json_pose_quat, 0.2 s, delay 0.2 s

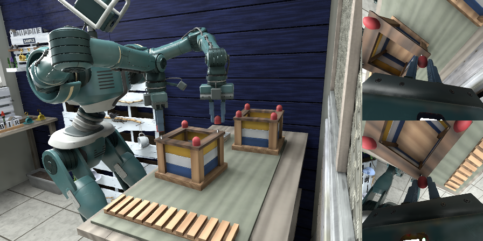R 343 -61 198, 0 0 -100, 66 -75 0, 24. L 501 70 203, 0 1 -100, 96 28 0, 24. Base. Camera 820 -773 451, -47 84 -27, 88 47 -6
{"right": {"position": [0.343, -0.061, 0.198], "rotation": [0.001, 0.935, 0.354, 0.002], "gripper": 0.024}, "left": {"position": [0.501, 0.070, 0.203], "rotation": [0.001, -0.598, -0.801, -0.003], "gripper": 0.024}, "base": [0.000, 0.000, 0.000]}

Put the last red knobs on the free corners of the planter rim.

{"right": {"position": [0.342, -0.056, 0.199], "rotation": [0.000, 0.772, 0.636, 0.002], "gripper": 0.016}, "left": {"position": [0.502, 0.068, 0.199], "rotation": [0.001, -0.566, -0.824, -0.003], "gripper": 0.016}}
